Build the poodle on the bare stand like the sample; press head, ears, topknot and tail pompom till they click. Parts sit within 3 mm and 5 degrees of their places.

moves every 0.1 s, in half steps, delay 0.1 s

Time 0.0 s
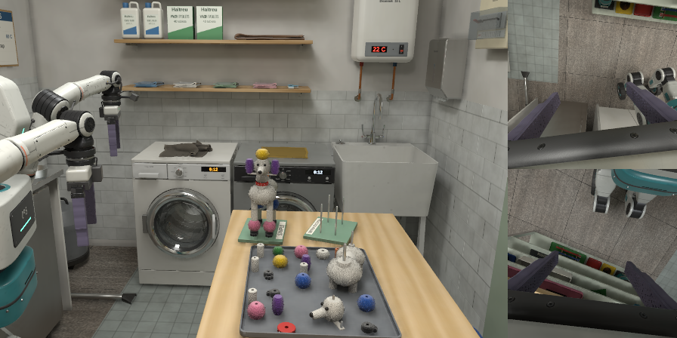C515 R398608502500600500479500598128e374556432 L369593660500600500521500402128e344542591

hold
R500496500 L500496500
R500488500e500488500 L500488500e500488500
R500476500e500474500 L500476500e500474500
R500466500e500464500 L500466500e500462500
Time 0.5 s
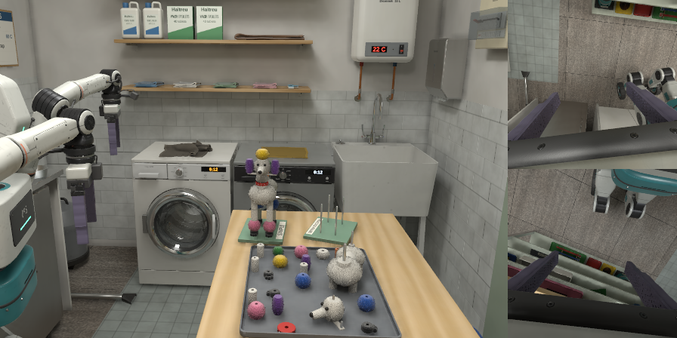C515 R398605502500600500479500598128e374553432 L369590660500600500521500402128e344539591

R500456500e500458500 L500456500e500460500
R500446500e499456502 L500446500e499458504
R500452500e499458502 L500452500e499458502
R500460500e500458500 L500460500e500460500
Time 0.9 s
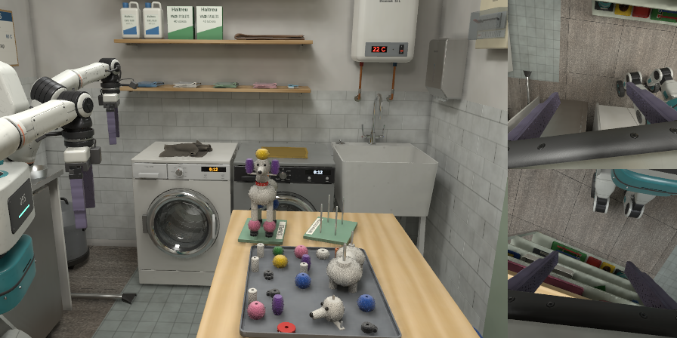C515 R398595502500600500479500598128e374544433 L369579660500600500521500402128e343530591

R500462500e500460500 L500462500e500460500
R500458500e500460500 L500460500e500460500
R500460500e500460500 L500460500e500460500
R500462500e500460500 L500460500e500460500
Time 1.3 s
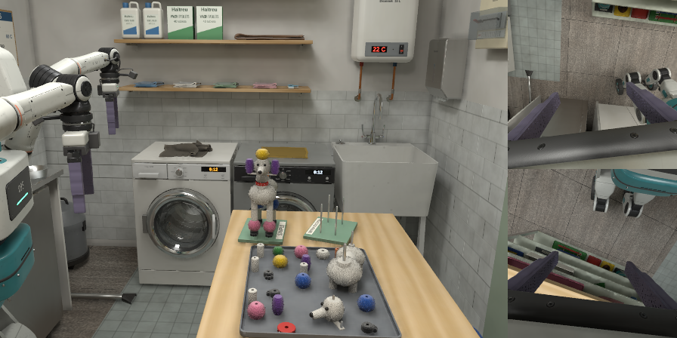C515 R398586502500600500479500598128e374535433 L369570660500600500521500402128e343521591

R500460500e500460500 L500460500e500460500
R500458500e500460500 L500460500e500460500
R500460500e500460500 L500460500e500460500
R500462500e500460500 L500462500e501460498
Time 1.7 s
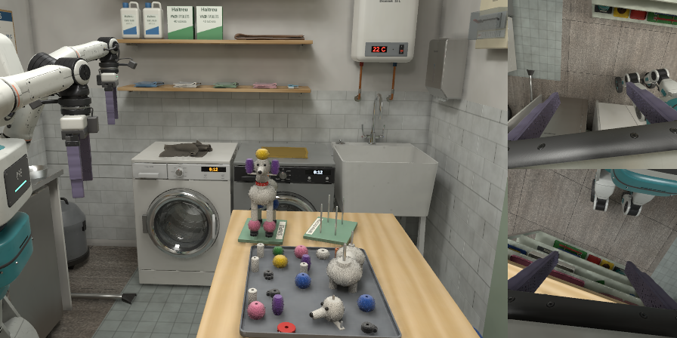C515 R398577502500600500479500598128e374526433 L369561660500600500521500402128e343512592

R500462500e500460500 L500462500e501460498
R500462500e500460500 L500462500e500460500
R500462500e500460500 L500462500e500460500
R500464500e501460498 L500464500e501460498
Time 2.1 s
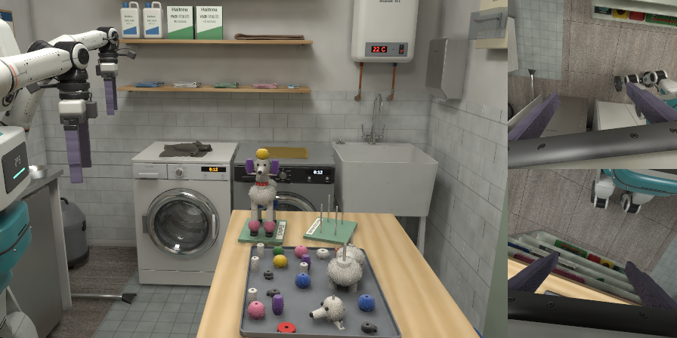C515 R398568502500600500479500598128e374517433 L369553660500600500521500402128e343503591

R500472500e503462497 L500472500e501460496
R500484500e503476499 L500484500e501474496
hold
hold
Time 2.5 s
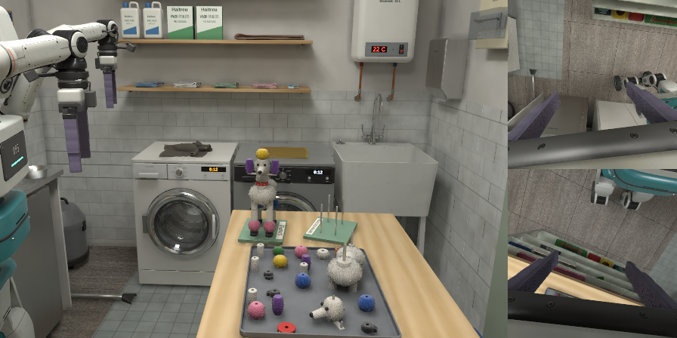C515 R398565502500600500479500598128e374512432 L369549660500600500521500402128e344498591

L500498500
hold
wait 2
R502500501500502500500
R504502499501506498500
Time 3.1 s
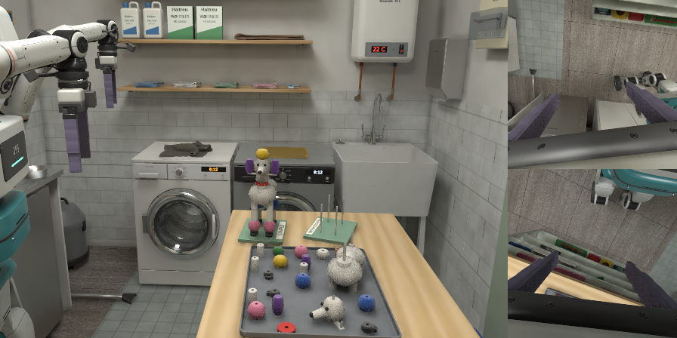C515 R398564502500600500479500598128e374512432 L369549660500600500521500402128e344498591

R508504500501512496500
R513506500500518494500e507506498
R516508501500522494500e513510498
R520510502502526492500e511512497
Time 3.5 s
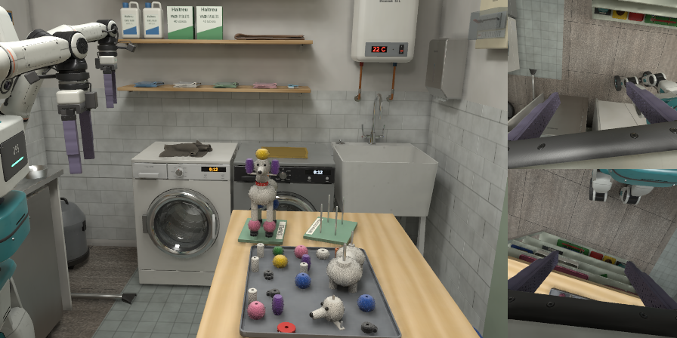C515 R400566502503600500490500599128e375513432 L369549660500600500521500402128e344498591

R525510501503532490500e509512497
R527510502504536489500e512514495
R530512503506540487500e513514493
R532514504509544486500e513516493
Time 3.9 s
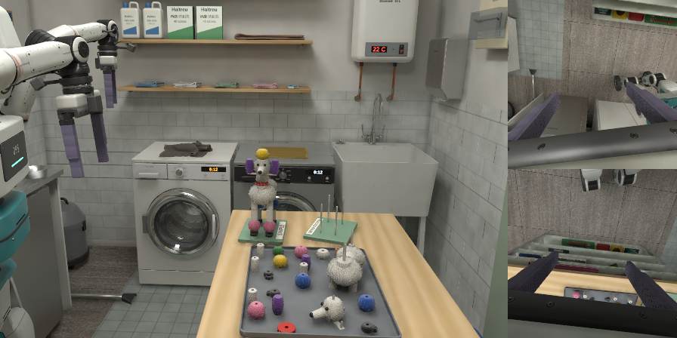C515 R406568502511599501515497599128e378516431 L369549660500600500521500402128e344498591

R536512505511548485500e513518492
R538510506515550486500e515520492
R539510508517552484500e515522492
R539510508520556483500e513522492
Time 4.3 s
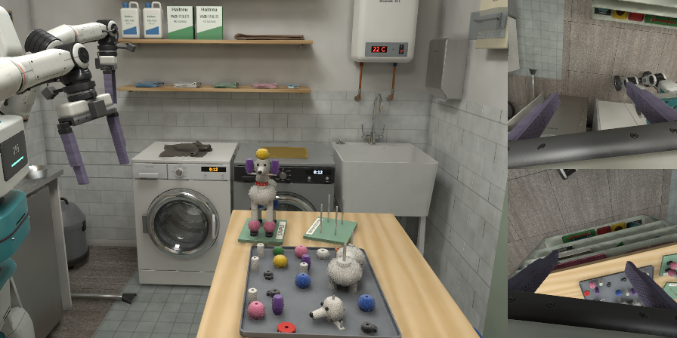C515 R414571504523597504549485586128e381520429 L369549660500600500521500402128e344498591

R541506509524558484500e513524492
R543504509528558484500e513524492
R543502511530558484500e514526490
R541500511534558485500e513526492
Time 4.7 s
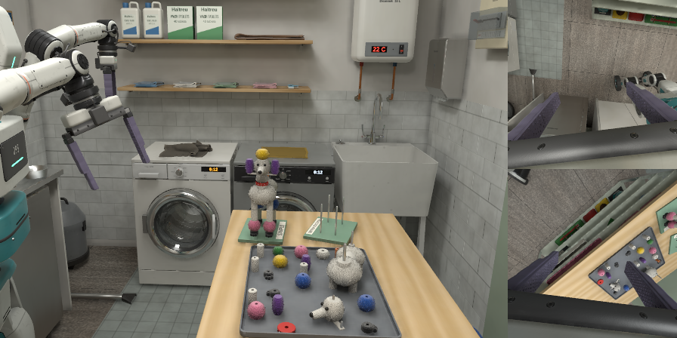C515 R423572506537592509577464553128e384526427 L369549660500600500521500402128e344498591

R541498511538558487500e511526491
R541494511540558485500e509526490
R538490512542556486500e509526490
R536488511545552489500e509526490
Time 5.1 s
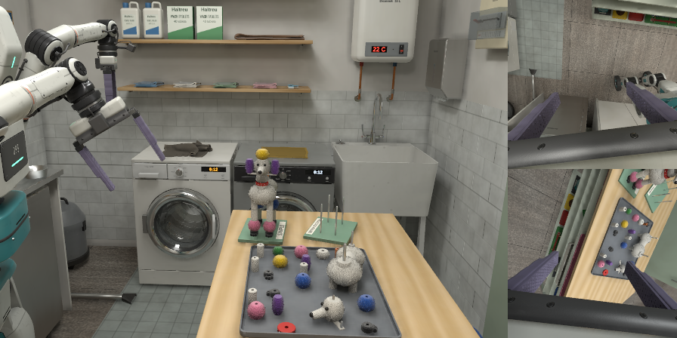C515 R432571508552584515585447504128e386531425 L369549660500600500521500402128e344498591

R534486511547548492500e508526488
R532484510547546492500e507526490
R529484509547544492500e505524491
R527482508546540493500e503522490
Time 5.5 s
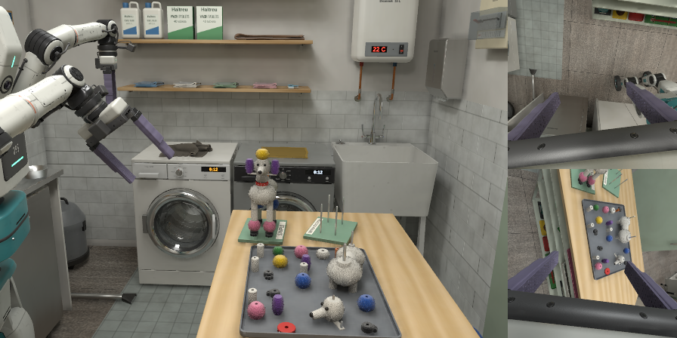C515 R439568510564574521574449455128e388537423 L369549660500600500521500402128e344498591

R523480507546536493500e503520490
R521480507545534495500e503520490
R517482505543530497500e502518492
R516484503539526497500e502518492
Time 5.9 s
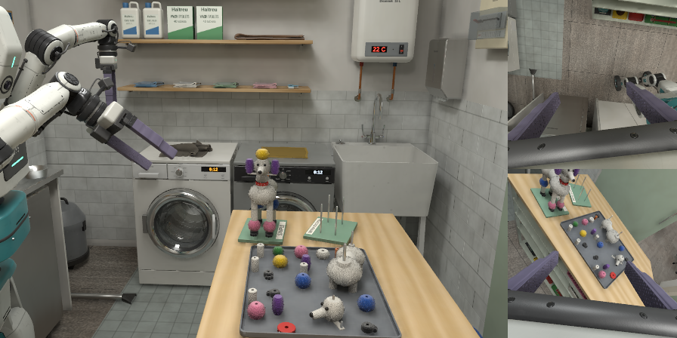C515 R444564512573563526555468423128e389541422 L369549660500600500521500402128e344498591

R513482504535522496500
R511484504530518497500
R510486503528514498500
R508488500523512499500
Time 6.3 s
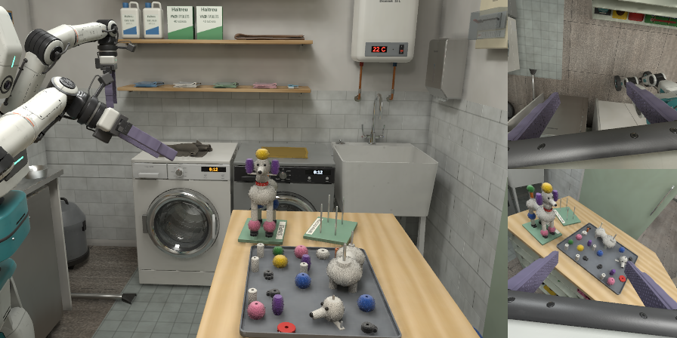C515 R447560513579554529541489410128e389544420 L369549660500600500521500402128e344498591

R504490499517508499500
R502494501511506499500
R502496501506504500500
hold
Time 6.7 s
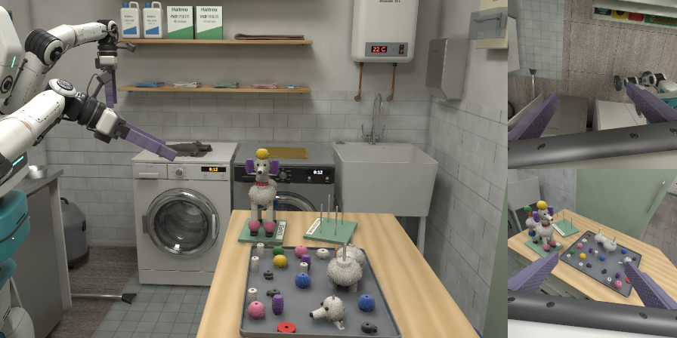C515 R448558513581550531536499407128e389545420 L369549660500600500521500402128e344498591

hold
hold
B503500504
B508500513
B514500524
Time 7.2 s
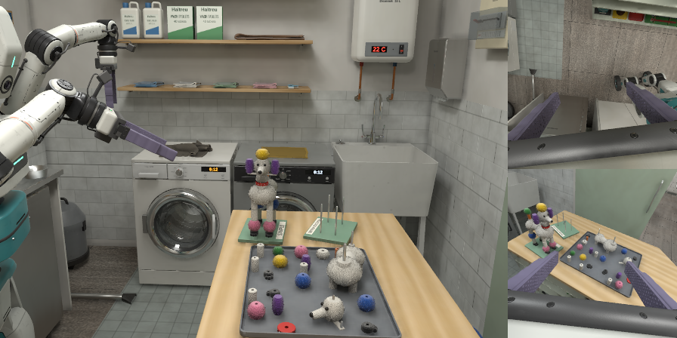C515 R448558514581550531536500407128e392545421 L368549660500600500521500402128e344498592

R503502505 L501502503 B519501533
B525501542
B530501551
B534502558
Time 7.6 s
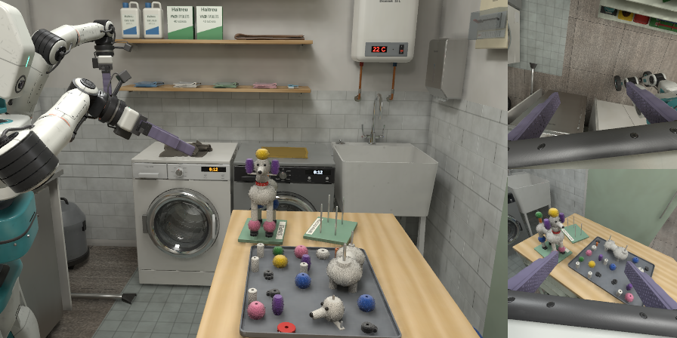C515 R458558532577550540546500411128e414545436 L362549669500600500532500405128e345498598

R501502503 L499500502 B538502565
B541503570
B544503574
B546503577
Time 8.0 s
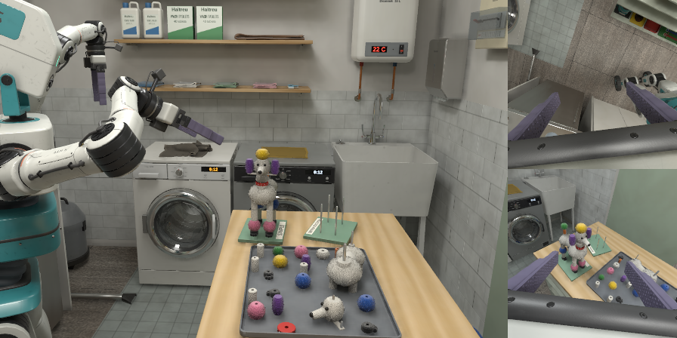C515 R470558568567550555563500423128e447545466 L348549682500600500550500414128e346498610

B546503580
B546504580
R497498501 B546504579
B545503577
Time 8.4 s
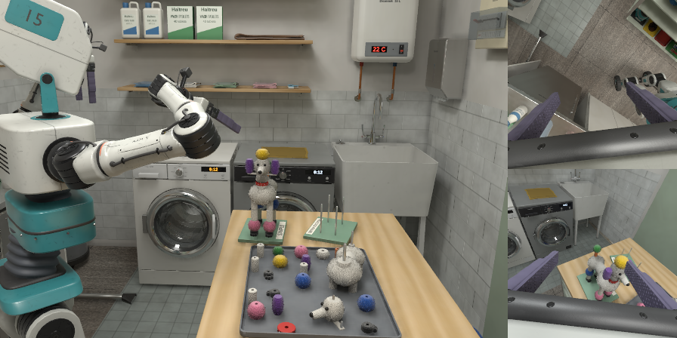C515 R474558612552551569580500440128e477544508 L328549693500600500570500428128e344498624

B543503574
B541503569
B537502563
B533502556
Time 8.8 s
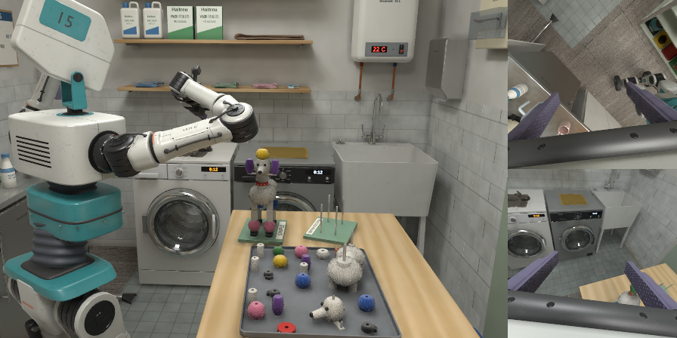C515 R468558653535551579591500459128e494544550 L308549700500600500584500445128e339498635

L501500498 B528501549
R501498496 B523501540
B518500531
L501498498 B513500521
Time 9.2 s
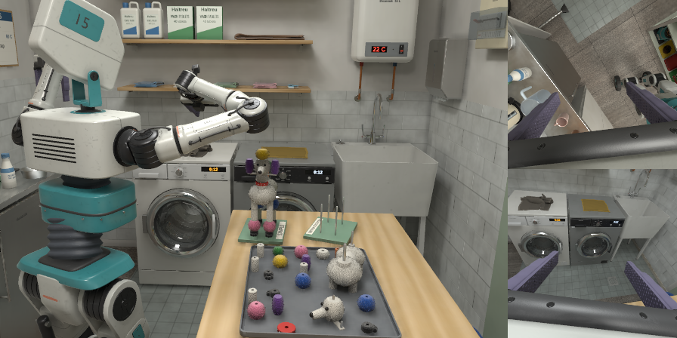C515 R461558677524551583596500472128e500545576 L295549702500600500591500458128e335498640

L503498499 B507500511
R501500496 B505500499
L501500498 B511500485
L502500501 B524499469
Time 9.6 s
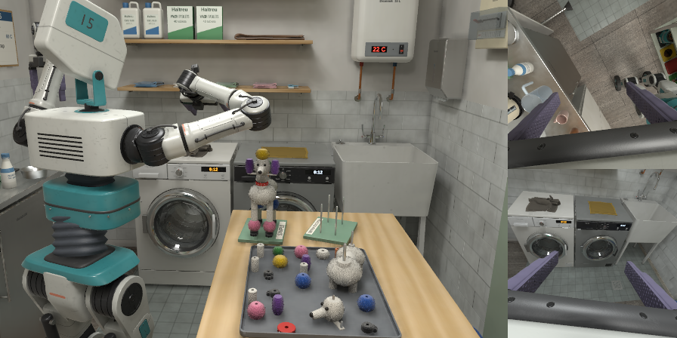C515 R460558681522550583597500474128e501545579 L294549703500600500591500459128e337498644

L506502508 B537499454
R506506506 B547498442
R506502502 L505502504 B553497435
B555496432
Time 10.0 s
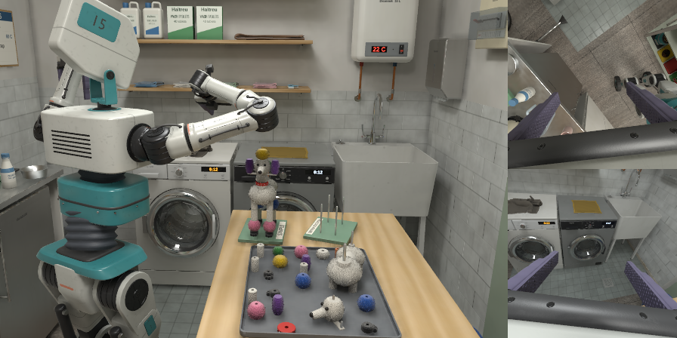C515 R483558682535550579592500460128e509545573 L322549728500600500584500446128e358498665

R503500499 L504498499 B553497433
B549497439
B541498448
B531499461
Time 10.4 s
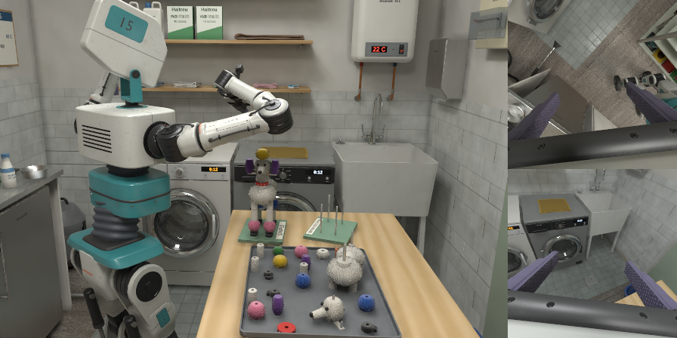C515 R513559677549551571582500443128e517545566 L365549754500600500572500431128e386498684

R496498499 L495498496 B518499476
L490498497
R494496500
hold
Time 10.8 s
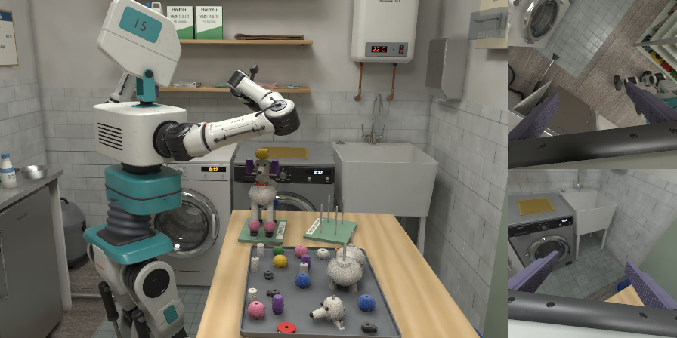C515 R522559674553551568579500438128e519545564 L378549760499600500568500427128e392498687

hold
hold
hold
hold
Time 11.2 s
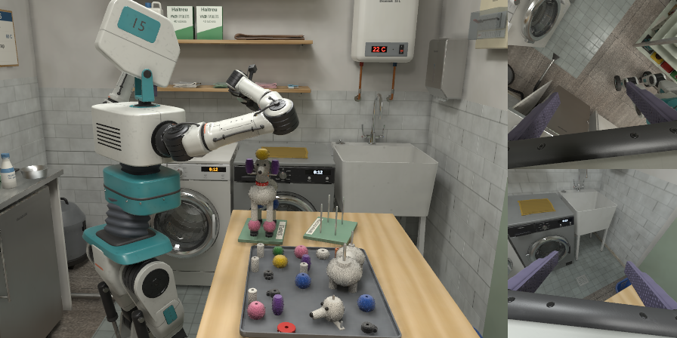C515 R521558674553550568579500438128e518545564 L377549759500600500568500427128e392498687

hold
hold
R507498479497504503500
R515498452494510506500
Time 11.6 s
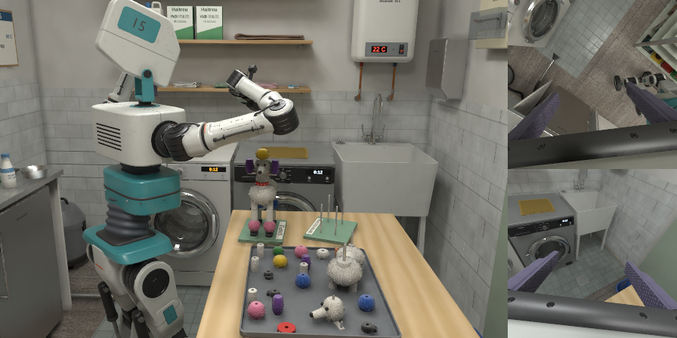C515 R521558673554552567578500437128e518545563 L378549759500600500568500427128e392498687

R524512424489514507500
R532530403486520510500
R537542388485524514500
R537550382486528517500
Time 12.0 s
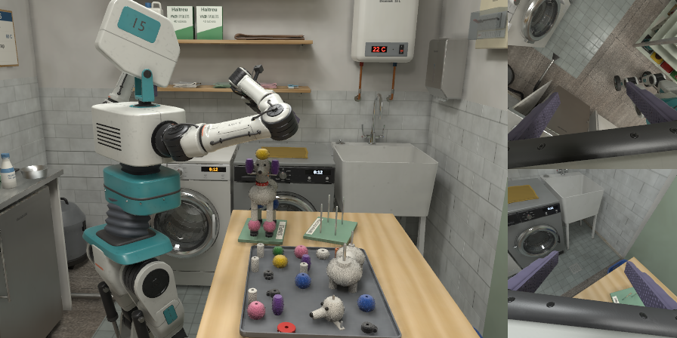C515 R528563653558561554569500427128e516548551 L378549759500600500568500427128e392498687

R536556379486530519500
R534560379486534519500
R532562378485536521500
R529564379487536521500
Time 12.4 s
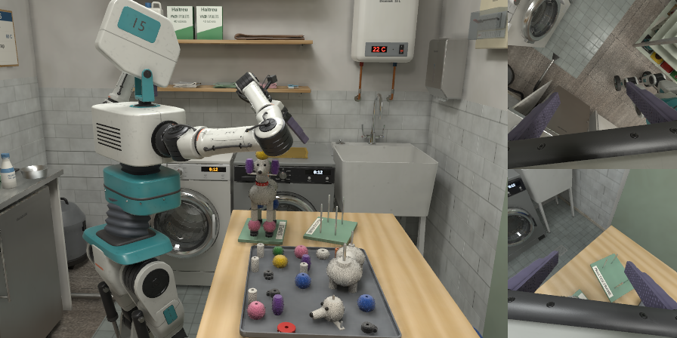C515 R535576626559574533549501413128e510556536 L377549759500600500568500427128e392498687

R525564380489538522500
R519566380488542524500
R513560378490544524500
R506554374494544525500
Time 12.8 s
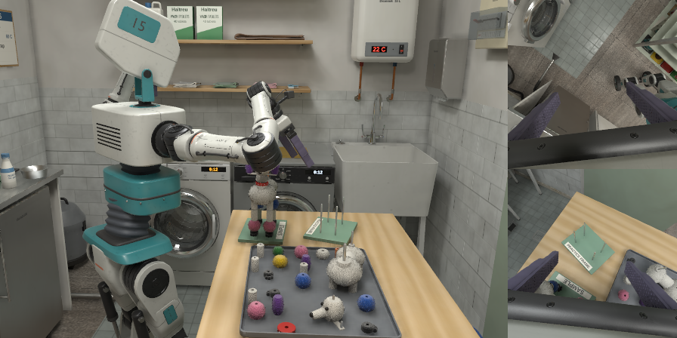C515 R540590600551585511520500402128e502563524 L377549759500600500568500427128e392498687

R496544371498546527500
R486534370498548527500e448532459
R477524371500550527500
R469516377502552526500e443518461
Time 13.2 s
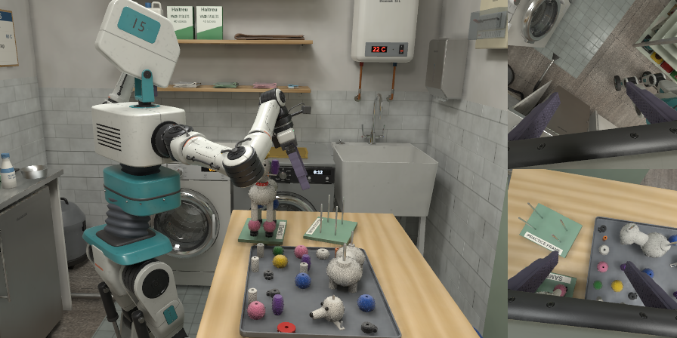C515 R537598571534594495485500401128e489570513 L378549759500600500568500427128e391499687

R469512390505548523500e440500464
R472512408505540518500e439490466
R480516435504530514500e450486474
R489516461503520509500e466486483
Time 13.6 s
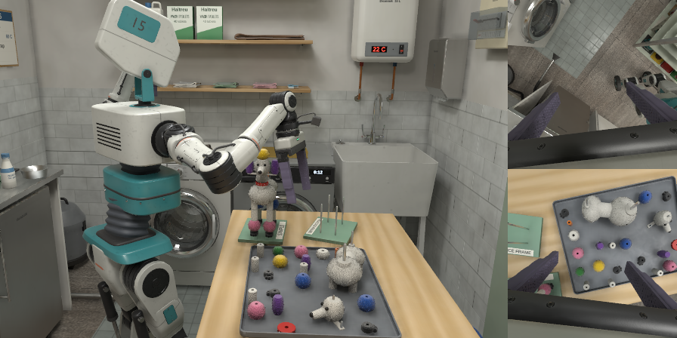C515 R531601551517598492455500410128e476569506 L377549759500600500568500427128e392497687

R495510482501510504500
hold
hold
hold
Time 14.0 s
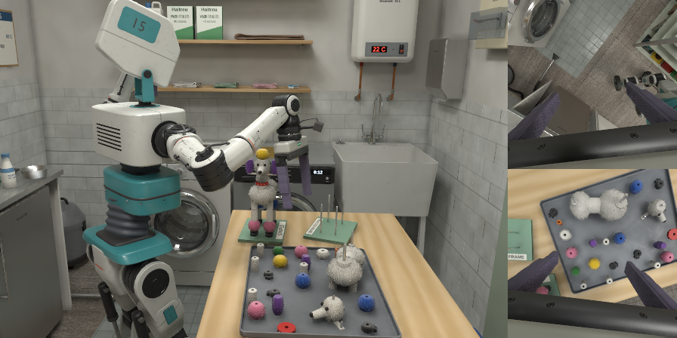C515 R531602549515598491451500413128e474568505 L377549759500600500568500427128e392498687

R503490499497492495460e493490496
R509480499496480492460e488484492
R521474494495468488460e480478492 Le500498500
R535476490493460481500e469474490
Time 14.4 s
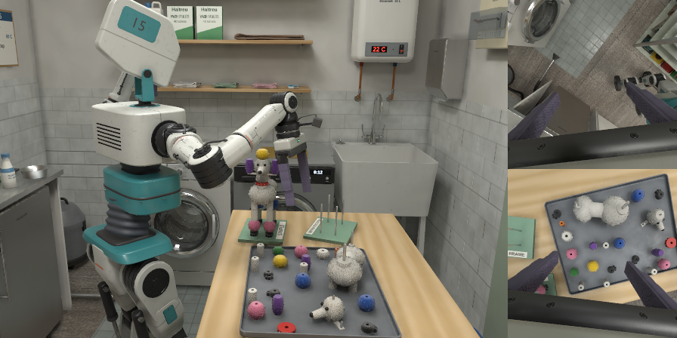C515 R533599548522597491464500407128e472565504 L377549759500600500568500427128e392498687

R546486487494454479500e457482484
R552494487496448478460
R555504486498448479460
R555510492501448477468
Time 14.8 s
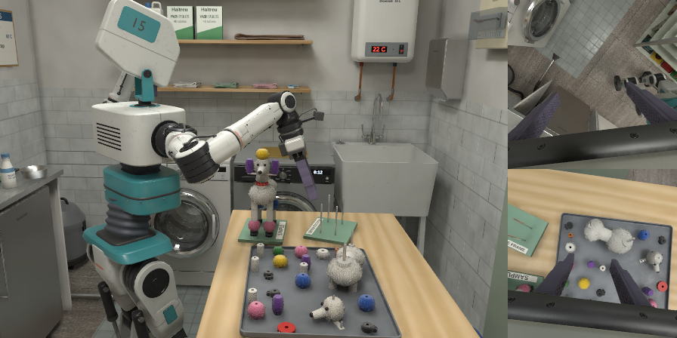C515 R544597545538592500501499400049e464564502 L377549759500600500568500427128e392498687

R554518502504446480500
R550524514505444483500e488530498
R545528524504444487500
R539532535504444489500
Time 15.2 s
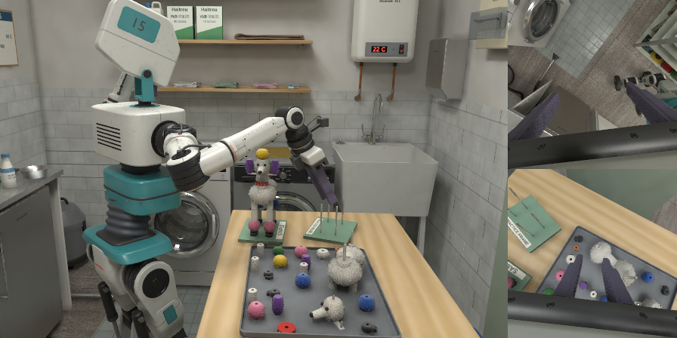C515 R555602548546587521541500409037e461569501 L377549759500600500568500427128e392498687

R531534543505444491500
R526536546504444495500
R524536545501444498500e553512517
R524536543497444501500
